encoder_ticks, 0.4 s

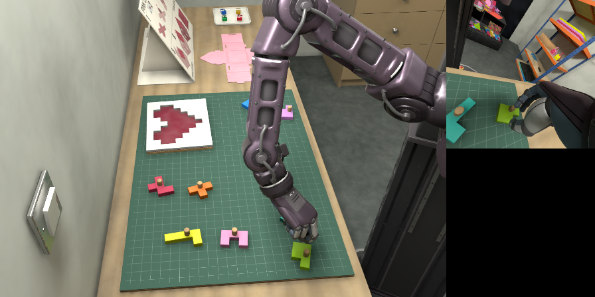R joints -24 134 -29 121 14 34 45, 311 -300 77, 0 -1 -100, 22 98 -1, 20, tips 13 23 104, 20 55 105, 5 56 105, -9 34 55, -18 32 50. Torso joints 618. Base. Camera 859 -207 788, -67 -32 -67, -42 91 -1
1780,3572,1721,3428,2204,2431,2563,20,13,23,104,20,55,105,5,56,105,-9,34,55,-18,32,50,618,0,0,2048

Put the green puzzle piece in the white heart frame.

1667,3581,1859,3398,2110,2471,2558,22,13,22,104,20,57,105,5,56,105,-9,34,55,-18,32,49,617,0,0,2048
